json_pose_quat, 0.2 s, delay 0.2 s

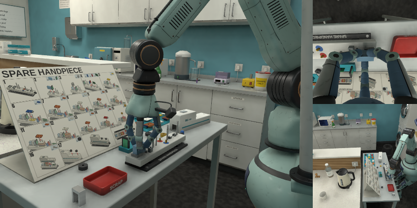R 312 275 64, 4 -3 -100, 54 84 0, 17, tips 0 -15 145, 13 6 144, -17 10 147. Base. Camera -75 800 327, 53 -82 -22, -83 -55 4
{"arm": {"position": [0.312, 0.275, 0.064], "rotation": [0.026, 0.282, 0.959, -0.008], "gripper": 0.017, "thumb": [0.000, -0.015, 0.145], "index": [0.013, 0.006, 0.144], "middle": [-0.017, 0.010, 0.147]}, "base": [0.000, 0.000, 0.000]}

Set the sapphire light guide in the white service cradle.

{"arm": {"position": [0.312, 0.275, 0.060], "gripper": 0.001, "thumb": [0.000, -0.011, 0.143], "index": [0.006, 0.006, 0.142], "middle": [-0.007, 0.002, 0.141]}}
